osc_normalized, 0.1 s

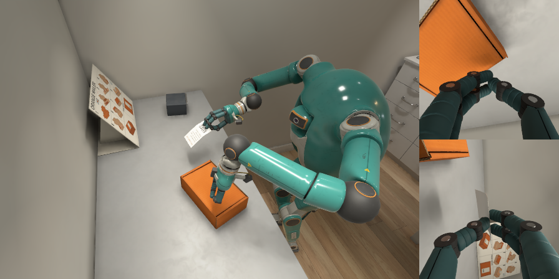R 537 8 176, 88 40 -27, 25 9 96, 0, tips 0 -6 145, 12 6 147, -12 7 146. L 518 348 154, 20 -2 -98, 10 100 0, 0, tips 0 7 145, 12 -3 146, -12 -3 146. Base. Camera 564 807 831, -3 -74 -68, -100 3 2

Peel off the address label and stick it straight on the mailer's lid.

[-0.025, 0.171, -0.002, -0.001, -0.002, 0.035, 1.00, 0.000, 0.000, 0.000, 0.000, 0.000, 0.000, 0.000, 0.000, 0.000, 0.000, -0.002, -0.003, 0.000, 0.000, 0.000, 1.00, 0.000, 0.000, 0.000, 0.000, 0.000, 0.000, 0.000, 0.000, 0.000, 0.000, 0.000, 0.000]
